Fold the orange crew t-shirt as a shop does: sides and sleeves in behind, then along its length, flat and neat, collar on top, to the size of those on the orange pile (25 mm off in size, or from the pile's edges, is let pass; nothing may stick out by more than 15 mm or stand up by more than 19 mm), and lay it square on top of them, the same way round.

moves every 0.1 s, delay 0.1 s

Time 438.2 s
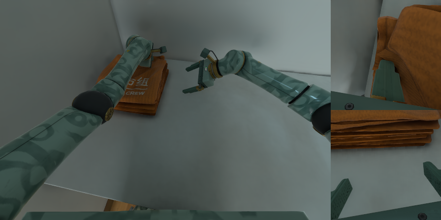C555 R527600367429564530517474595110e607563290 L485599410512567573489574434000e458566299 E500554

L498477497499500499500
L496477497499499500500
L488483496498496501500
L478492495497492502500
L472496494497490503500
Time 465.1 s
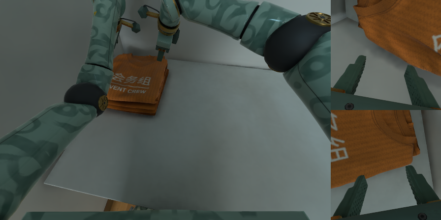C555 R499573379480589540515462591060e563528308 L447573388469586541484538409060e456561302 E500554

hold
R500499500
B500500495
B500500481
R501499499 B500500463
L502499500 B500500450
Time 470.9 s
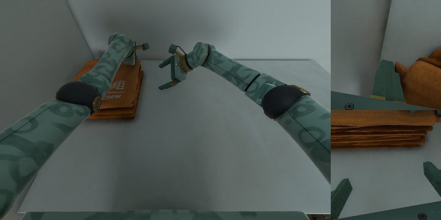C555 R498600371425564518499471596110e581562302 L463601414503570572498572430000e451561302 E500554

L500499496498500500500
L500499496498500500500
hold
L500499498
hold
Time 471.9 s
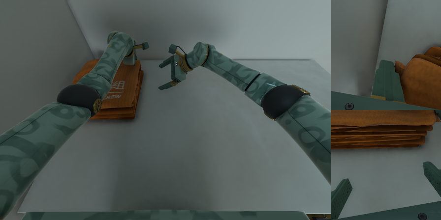C555 R498600371425564518499471596110e581562302 L463598412503572569498569428000e451561302 E500554

L501483500499500501500
L500484500
L499485498499500500500
L496490492498500500500
L493497485496500500500
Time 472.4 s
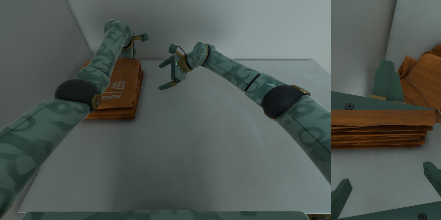C555 R498600371425564518499471596110e580562302 L462591411503574568497568426000e451560303 E500554

L491500482496500500500
L491501482497500500500
L494504488
L497508495499500500500
L500510500
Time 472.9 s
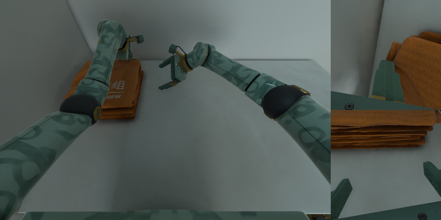C555 R498600371425564518499471596110e580562302 L459593405503576564497564424000e449569299 E500554

L500509500
L500508500
L500509500
L500509500
L500508500
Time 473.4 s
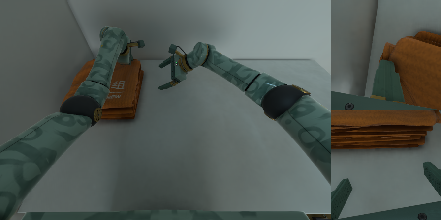C555 R498600371425564518499471596110e581562302 L459598405503577564497564423000e449569299 E500554

L500505499
hold
hold
hold
hold
L499491499
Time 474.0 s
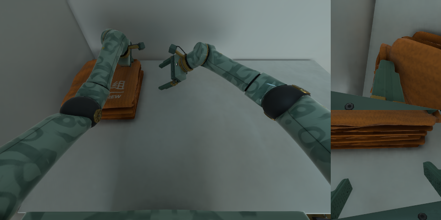C555 R498600371425564518499471596110e580562302 L459599405503577564497564424000e449570299 E500554

L499482499
L500477499
L499477498500500501510
L492479495498498502500
L485481493497496503520
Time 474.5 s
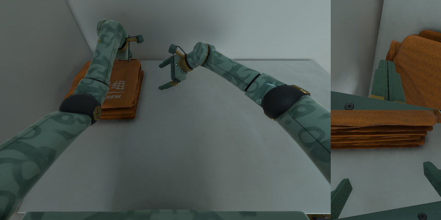C555 R498600371425564518499471596110e580562302 L457589404501577564497564423010e449568300 E500554

L481482491497495504500
L480482490497495504510
L480482490497495504500
L480482491497495504510
L480482491497495504500
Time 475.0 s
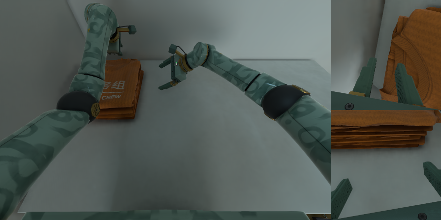C555 R498600371425564518499471596110e581562302 L447580399490580559500559419040e448566300 E500554

L481483491497496504500
L488489494498497503500
hold
hold
hold
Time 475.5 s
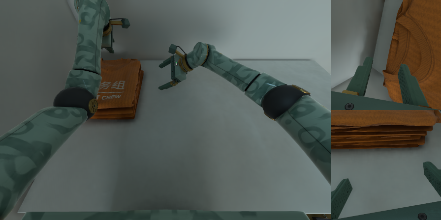C555 R498600371425564518499471596110e580562302 L442576397485581556501557418040e447564301 E500554

L490502493495499502504
L480505488491499505509
L475507485488498506500
L476507485488498506504
L477506485488498506500
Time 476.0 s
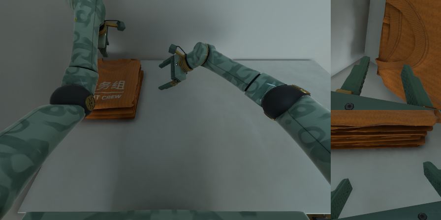C555 R498600371425564518499471596110e581562302 L433579392478588543499544410053e446562302 E500554

L476506485488498507504
L475506485488497507500
L475506485488497506504
L476505485488498506500
L476505484488498506505
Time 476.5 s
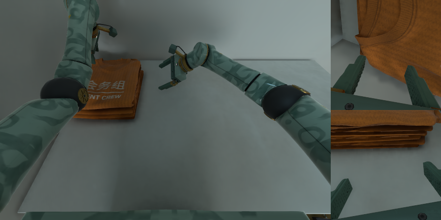C555 R498600371425564518499471596110e581562302 L421582384466592522499523403061e442557304 E500554

L476505485488498507500
L476505485488498507504
L476505485488498506500
L477505486489498506500
L486509491
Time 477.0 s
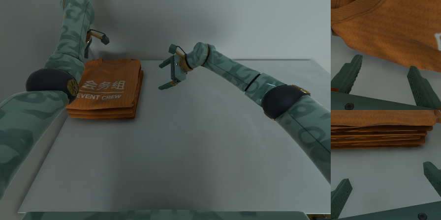C555 R498600371425564518499471596110e581562302 L408586377456590501501502400070e438551305 E500554

L495513496
L499516498
L499515499500500500500
L500512500
L502509500
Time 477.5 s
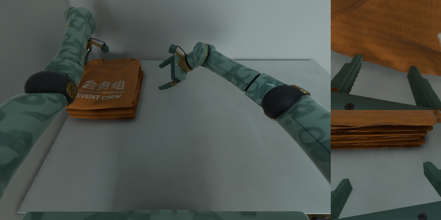C555 R498600371425564518499471596110e581562302 L407593376455589500501500400070e437554304 E500554

L502507499500500500500
L502508499
L502508500
L502508500
L502507499
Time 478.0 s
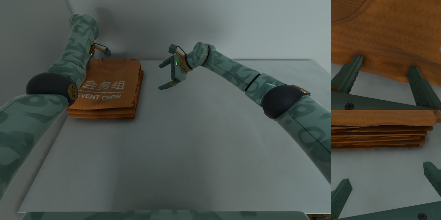C555 R498600371425564518499471596110e581562302 L408598376455589499502500400070e438555304 E500554

L501506499
L501504499
hold
hold
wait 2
L501493499
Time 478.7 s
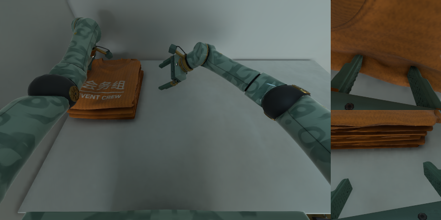C555 R498600371425564518499471596110e581562302 L408599376455589500502500400070e438556304 E500554

L501485499
L501479500
L502479499500500500503
L510482498500500498500
L518486497500500495504
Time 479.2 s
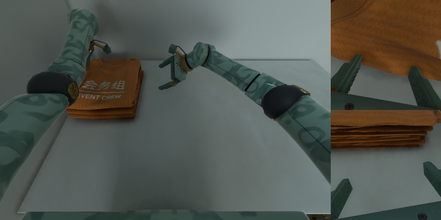C555 R498600371425564518499471596110e581562302 L409591376455589500501500400073e439554304 E500554

L522487497499500494500
L522487497499500495503
L522487497500500495500
L521488497500500495500
L513492497500500496500
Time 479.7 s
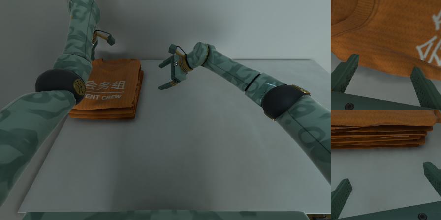C555 R498600371425564518499471596110e580562302 L420585375464593500501500400080e446553305 E500554

hold
L500500499
hold
B499500500
B490500500
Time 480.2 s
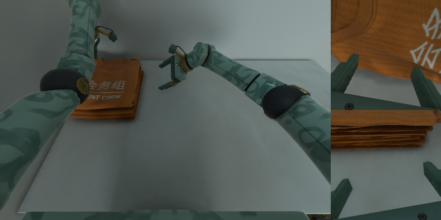C555 R498600371425564518499471596110e580562302 L423584374466594500501500400080e446553305 E500554

B476500500
R500497497501500500500 B465500500
R500496496 B464500500
B474500500
hold
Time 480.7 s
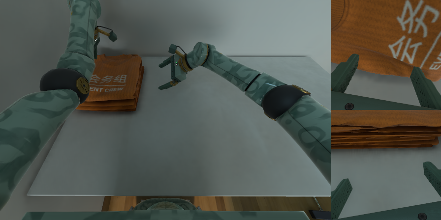C555 R498599372425564519499470595110e581562302 L423583375466594500501500400080e446553305 E500555

hold
hold
hold
R500498498 L512499497500500497503
L524502498500500494505
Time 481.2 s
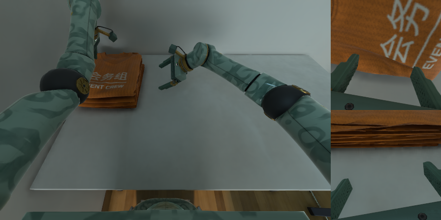C555 R498600372425564519499471596110e581562302 L423584374467594500501500400080e447553305 E500554

L531502498500500492500
L531500497500500492500
L530500496500500492500
L530501497500499492505
L530501497500499492500
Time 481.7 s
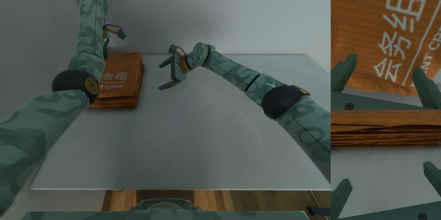C555 R498600372425564519499471596110e581562302 L438585373480598500501500400090e455553304 E500554

L530500497500500492500
L530500497500500492500
L530500497500500492505
L530500497501500492500
L528501497501500492500
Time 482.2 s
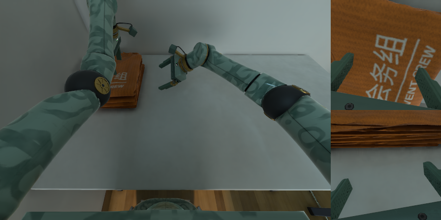C555 R498600371425564519499471596110e581562302 L454585372494600500501500400095e463553303 E500554

L518505498500500495500
L507509499
L500511499
L499511499
L500511499
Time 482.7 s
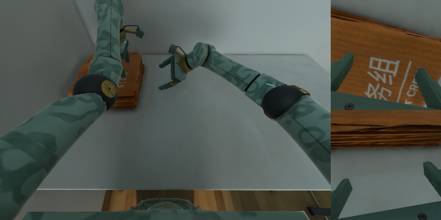C555 R498600371425564519499471596110e581562302 L460589372500600500501500400095e464556302 E500554

L500511499
L500511500
L500510500
L500511499
L500511499
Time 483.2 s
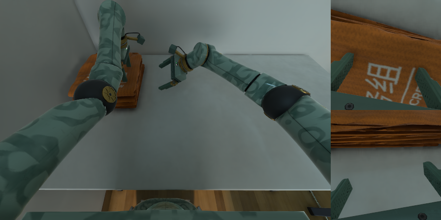C555 R498600372425564519499471596110e581562302 L460595372500600500502500400095e463559301 E500554

L500511499
L500510499
L499506499
L499502500
L500500500
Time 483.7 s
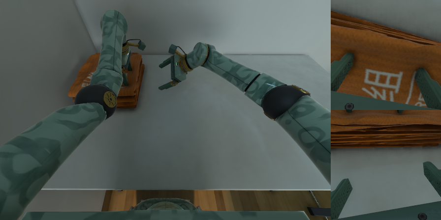C555 R498600372425564519499471596110e581562302 L460600372500600500501500400095e462561301 E500554

hold
hold
L501500499
L502500499
L503500499
L504500500
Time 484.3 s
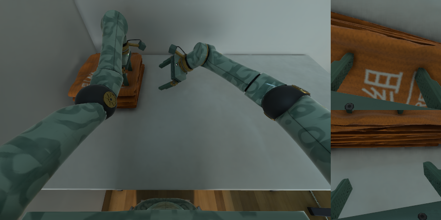C555 R498600372425564519499471596110e581562302 L461600372500600500501500400095e462561300 E500554

L504500500
L504500500
L504500499
L504500499
hold
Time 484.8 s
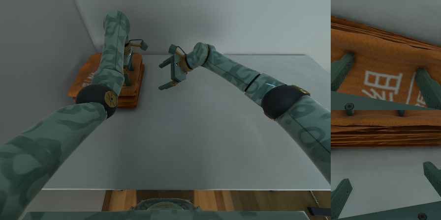C555 R498600372425564519499471596110e581562302 L463600372500600500501500400095e463561300 E500554

hold
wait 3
L500491500
L500482500
L500477500
L498477499500500500503
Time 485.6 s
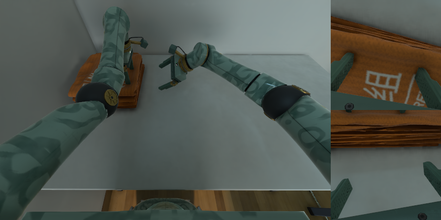C555 R498600371425564519499471596110e581562302 L463595372500600500501500400095e464558301 E500554

L490478499501500502500
L481479500503499505503
L476480500504499507500
L476481500503500507503
L476480500503500507500
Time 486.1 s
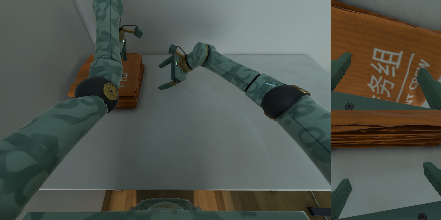C555 R498600372425564519499471596110e581562302 L455585372493600504502505400104e464556302 E500554

L476480500504499507503
L476480499504499507500
L476481499504500507503
L476480500504500507500
L478481500503500507500
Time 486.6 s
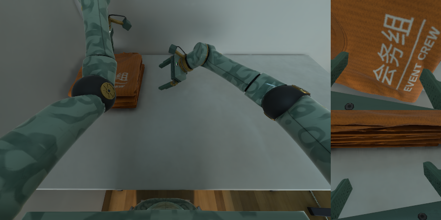C555 R498600372425564519499471596110e581562302 L443575372481598511502512401110e462556302 E500554

L486488500502499505500
L495495499
L499499499500500500500
hold
L499500500500500500500
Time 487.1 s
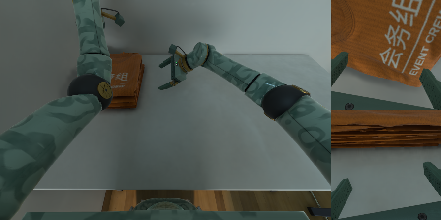C555 R498600371425564519499471596110e580562302 L438571372476596513502514401110e461555303 E500554

L491501500500500502500
L482502499500500504500
L476502499500499505500
L476502499500499505500
L476503499500499504500e481507501
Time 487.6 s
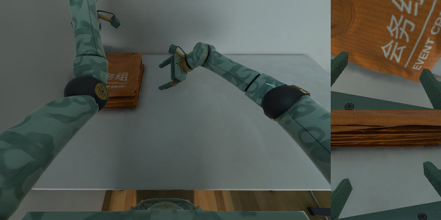C555 R498600371425564519499471596110e581562302 L430572372470595513502514401110e456557303 E500554

L476503499500500504500
L475503499500500505500
L478502499500500505500
L486501499
hold
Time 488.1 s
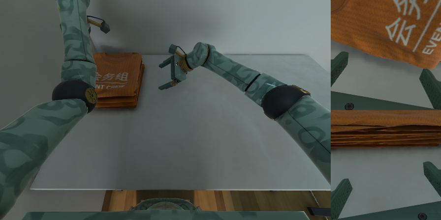C555 R498600371425564519499471596110e581562302 L418573372463592512501513401110e448560303 E500554

hold
hold
hold
L499504494500500499487
L498509488499500498474
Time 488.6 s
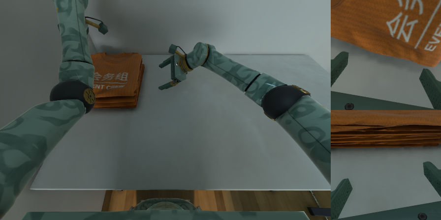C555 R498600371425564519499471596110e581562302 L418574371463592512501513401108e448561302 E500554

L498513485498500498500
L498513486497500498487
L497513486497500498500
L497512485497499498487
L498512485498499498500
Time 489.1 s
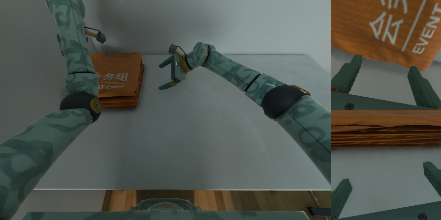C555 R498600371425564519499471596110e581562302 L416581364467594508501509400058e451568299 E500554

L498512485498500498487
L498512486497500497500e509508494
L498512487497500497500e510506495
L499511491e507505496
L499510496498500500500e503505497
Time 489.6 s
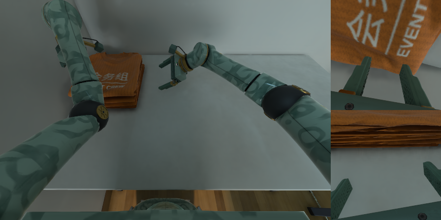C555 R498600372425564519499471596110e581562302 L416588357471596505502506400045e454573297 E500554

L500510499
L500510499
L500509499499500500500
L500509499
L500510500499500500500
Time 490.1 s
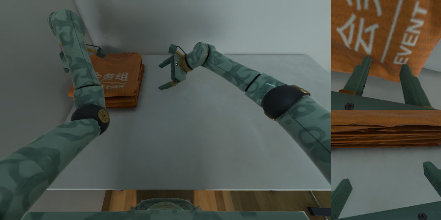C555 R498600371425564519499471596110e581562302 L416593357471596503502504400045e454575295 E500554

L500510500499500500500
L500510499499500500500
L500510499499500500500
L500510499498500500500
L500509499
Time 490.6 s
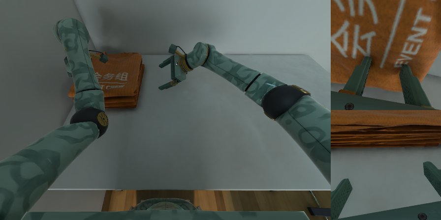C555 R498600371425564519499471596110e581562302 L416598357471596500502501400045e452577294 E500554

L500506499
hold
hold
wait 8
L499496500
L499490500501500500500
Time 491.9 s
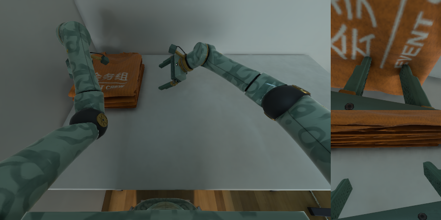C555 R498600371425564519499471596110e581562302 L416599357471596500502501400045e452577294 E500554

L499486500
L500484500501501500500
L500483500501501500500
L500484502502500500492
L497490509503500502500
